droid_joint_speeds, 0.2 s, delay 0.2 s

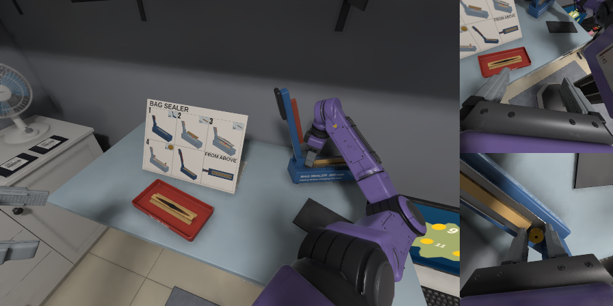R joints -34 60 -118 92 5 147 85, 282 -674 940, -1 -1 -100, -16 99 0, 33. L joints 116 48 82 98 129 83 -81, 449 47 1167, -22 -75 -62, -97 26 3, 94. Torso joints 723. Base. Camera 110 -60 1452, 54 -53 -65, -71 -71 0

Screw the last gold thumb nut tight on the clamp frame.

[-0.35, 0.10, 0.15, -0.03, 0.45, -0.34, -1.77, 0.65, 0.00, 0.01, 0.00, 0.01, 0.00, 0.00, 0.00, 0.00, 0.000, 0.000, 0.000, 0.00]
